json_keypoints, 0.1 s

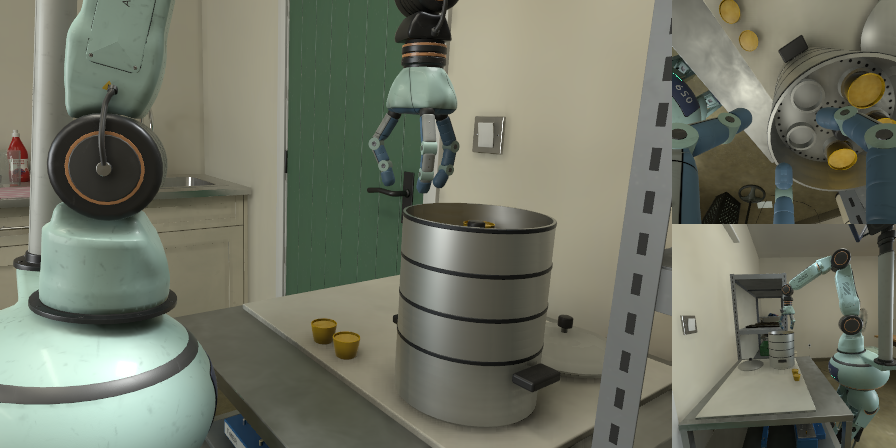R 363 -112 318, 0 -1 -100, 51 -86 1, 66, tips 0 -41 146, 36 21 147, -36 21 147. Base. Camera -121 -662 394, 53 83 -19, 85 -53 3
{"arm": {"points": [362.8, -110.9, 438.3, 340.5, -74.9, 318.0, 384.6, -148.9, 318.6], "thumb": [0.0, -40.8, 146.0], "index": [35.7, 20.6, 146.6], "middle": [-35.9, 20.5, 146.8]}, "base": [0.0, 0.0, 0.000]}

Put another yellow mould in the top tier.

{"arm": {"points": [351.9, -67.3, 421.3, 332.1, -28.7, 301.4, 370.3, -106.1, 301.3], "thumb": [0.0, -40.9, 146.1], "index": [36.7, 20.9, 146.8], "middle": [-35.4, 20.9, 146.7]}, "base": [-0.1, 0.1, 0.000]}
